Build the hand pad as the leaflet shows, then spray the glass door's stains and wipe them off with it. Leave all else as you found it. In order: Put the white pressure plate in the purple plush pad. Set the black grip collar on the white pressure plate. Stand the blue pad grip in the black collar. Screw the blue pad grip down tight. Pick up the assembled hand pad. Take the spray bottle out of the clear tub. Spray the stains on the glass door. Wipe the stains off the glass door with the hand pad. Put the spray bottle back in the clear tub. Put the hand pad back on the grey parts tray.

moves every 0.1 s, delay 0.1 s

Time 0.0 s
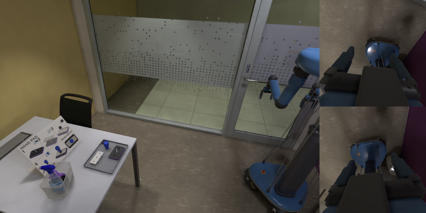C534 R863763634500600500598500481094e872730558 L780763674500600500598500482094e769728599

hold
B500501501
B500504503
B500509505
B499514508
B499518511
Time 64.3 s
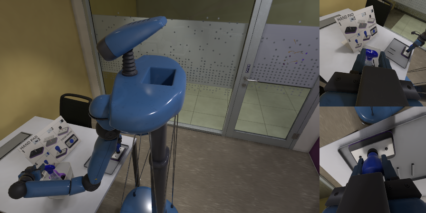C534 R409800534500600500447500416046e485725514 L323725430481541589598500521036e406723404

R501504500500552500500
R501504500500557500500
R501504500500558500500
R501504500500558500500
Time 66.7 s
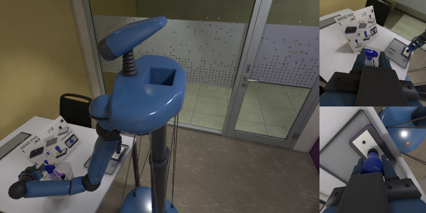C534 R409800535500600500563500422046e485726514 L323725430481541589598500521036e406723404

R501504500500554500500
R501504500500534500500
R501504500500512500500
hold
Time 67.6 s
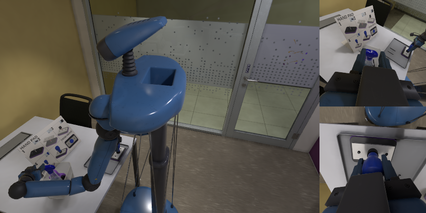C534 R409800535500600500498500400046e485726514 L323725430481541589598500521036e406723404

R501500500500464500500
R501500500500449500500
R500500500500444500500
R500500500500442500500
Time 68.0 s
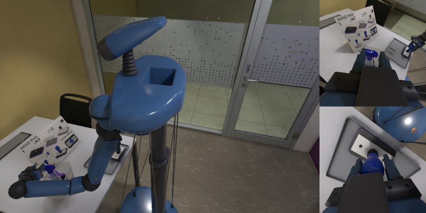C534 R409800535500600500562500421056e485725514 L323725430481541589598500521036e406723404

R500500500500442500500
R500500500500442500500
R500500500500442500500
R500500500500442500500
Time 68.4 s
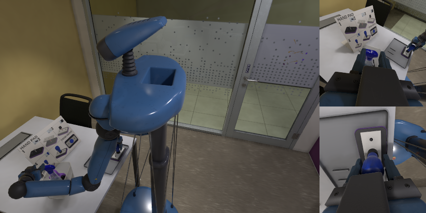C534 R409800535500600500599500487056e485725514 L323725430481541589598500521036e406723404

R500500500500442500500
R500500500500442500500
R500499500500442500500
R500499500500442500500
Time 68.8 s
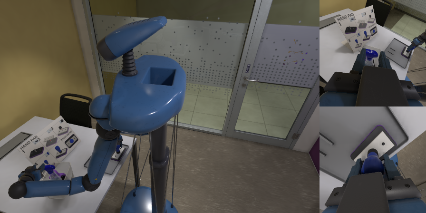C534 R409800534500600500573500569056e485725514 L323725430481541589598500521036e406723404

R500500500500442500500
R500500500500442500500
R500500500500442500500
R500500500500442500500
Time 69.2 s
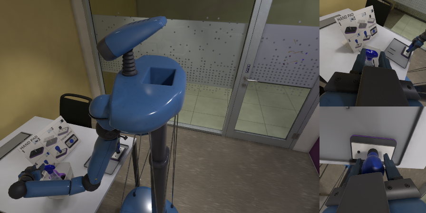C534 R409800534500600500493500600056e485725514 L323725430481541589598500521036e406723404

R500500500501442500500
R500500500501442500500
R501500500500442500500
R500500500500442500500
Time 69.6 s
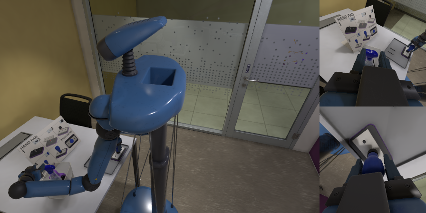C534 R409800534500600500413500549056e485725514 L323725430481541589598500521036e406723404

R500500500500442500500
R500500500500442500500
R500500500500442500500
R500499500500442500500
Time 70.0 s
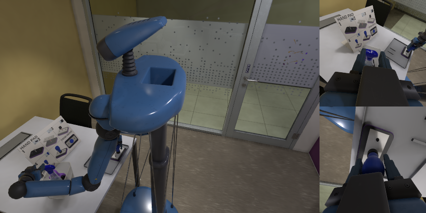C534 R409800534500600500404500474056e485726514 L323725430481541589598500521036e406723404

R500499500500442500500
R500500500500446500500
R500500500500466500500
hold
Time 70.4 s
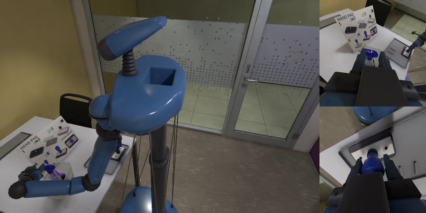C534 R409800534500600500455500411056e485726514 L323725430481541589598500521036e406723404

hold
R501500500500500500500
hold
R500500500500500500480
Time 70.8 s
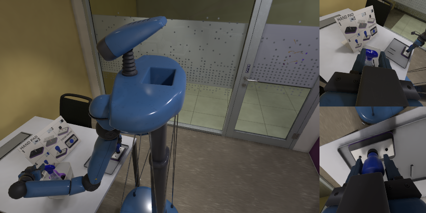C534 R409800534500600500457500410056e485725514 L323725430481541589598500521036e406723404

hold
hold
hold
hold
hold
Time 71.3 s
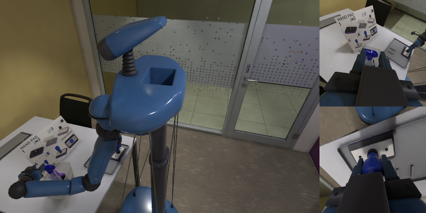C534 R409800534500600500456500410046e485726514 L323725430481541589598500521036e406723404

R500500500500502500500
R500502500500511500500
R500503500500523500500
R500504500500539500500
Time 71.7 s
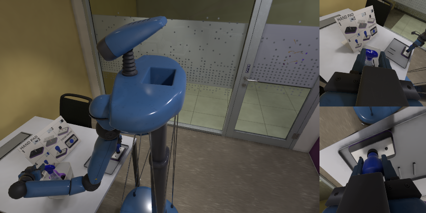C534 R409800534500600500442500419046e485726514 L323725430481541589598500521036e406723404

R500504501500552500500
R500504501500557500500
R500504501500555500500
R501504501500542500500
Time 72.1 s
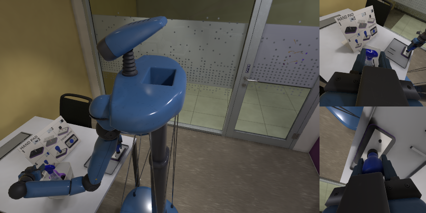C534 R409800534500600500403500476046e485726514 L323725430481541589598500521036e406723404

R501504501500528500500
R501504501500521500500
R501504501500520500500
R501504501500520500500
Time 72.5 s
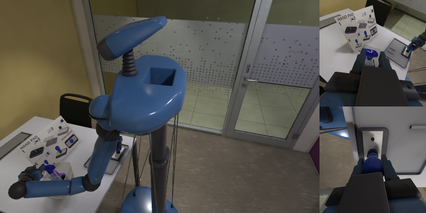C534 R409800534500600500402500518046e485726514 L323725430481541589598500521036e406723404

R501504501500522500500
R501504501500535500500
R501504501500550500500
R501504500500557500500
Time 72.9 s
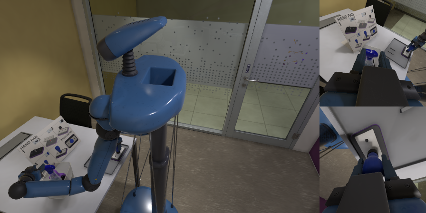C534 R409800534500600500427500568046e485726514 L323725430481541589598500521036e406723404

R501504500500558500500
R501504500500558500500
R501504500500558500500
R501504500500558500500
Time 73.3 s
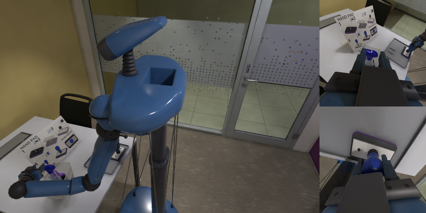C534 R409800534500600500494500600046e485726515 L323725430481541589598500521036e406723404

R501504500500558500500
R501504500500559500500
R501504500500559500500
R501504500500558500500
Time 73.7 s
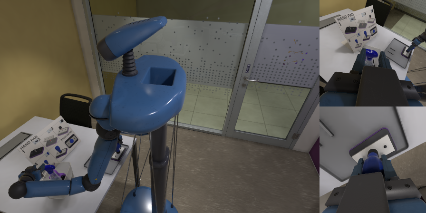C534 R409800535500600500580500560046e485726514 L323725430481541589598500521036e406723404

R501504500500558500500
R501504500500558500500
R501504500500558500500
R501504499500558500500
